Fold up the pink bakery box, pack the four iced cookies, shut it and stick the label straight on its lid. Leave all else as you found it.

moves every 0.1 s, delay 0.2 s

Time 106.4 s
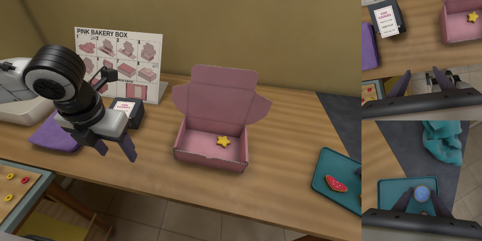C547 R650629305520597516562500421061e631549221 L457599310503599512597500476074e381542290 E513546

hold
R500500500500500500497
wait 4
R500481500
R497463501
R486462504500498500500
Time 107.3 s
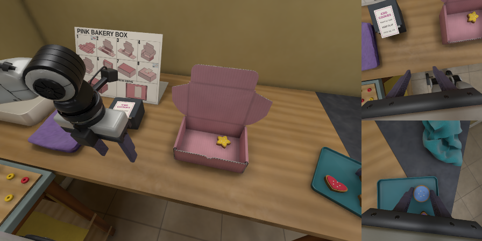C547 R650629305520597516562500421055e631549221 L457599310503599512597500476074e381542290 E513546

R473473509500496500500
R459485515500494500500
R447493518499492500500
R443497519499492500500
R442498520500492500500e492504528
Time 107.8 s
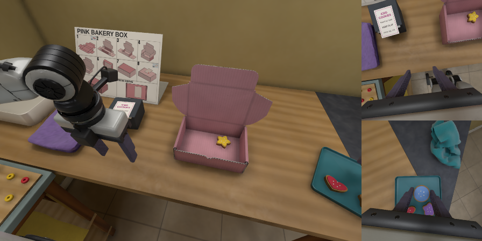C547 R639614309520596518566500425055e631546222 L457599311503599512597500476074e381542290 E513546

R442498519500492501500e491502528
R443497519500491501500
R443497519500491501500
R442497519500492500500
R442497519500492500500
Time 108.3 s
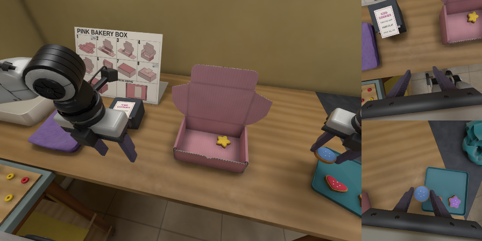C547 R607612320517597520577500436055e627549238 L457599311503599513597500476074e381542290 E513546

R442497520500491501500e477502535
R443497519500491501500e473501536
R442498519500492500500e470501535
R442497519501492500500e467500534
R443497519501492500500
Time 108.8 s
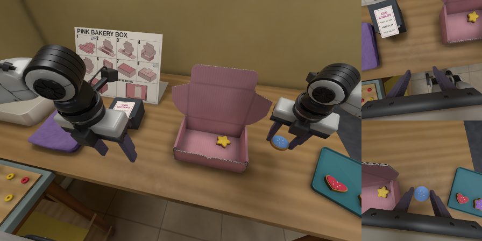C547 R576611330513597522586500450055e614551257 L457599310503599513597500476074e381542290 E513546

R443497519500491501500
R442497519500491501500
R442497519501492500500
R442497519501492500500e454494522
R442497519501491501500e451492520
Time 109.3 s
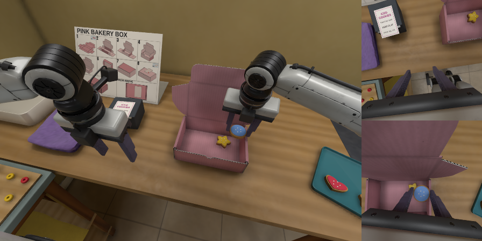C547 R548609340510597523593500462055e593551275 L457599310503599513597500476074e381541290 E513546

R447497517501492500500
R467498510501495500500
R489499504
hold
hold
